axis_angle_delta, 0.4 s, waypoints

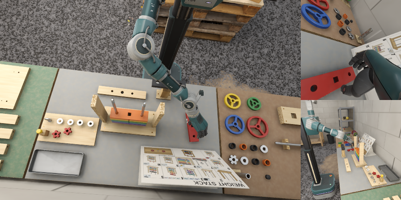R 600 124 62, 18 3 -98, 59 80 13, 58, tips 15 10 125, 21 83 125, 4 83 125, -13 84 122, -28 86 109. Base. Camera 791 -202 933, -35 7 -93, -8 99 10

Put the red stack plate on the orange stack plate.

position: -0.7 -0.2 -0.7; rotation: -0.12 -0.03 0.99 13.0; gripper: 5.8; thumb: 0.0 0.0 0.0; index: 0.0 0.0 0.0; middle: 0.0 0.0 0.0; ring: 0.0 0.0 0.0; little: 0.0 0.0 0.0
base: 0.0 0.0 0.0
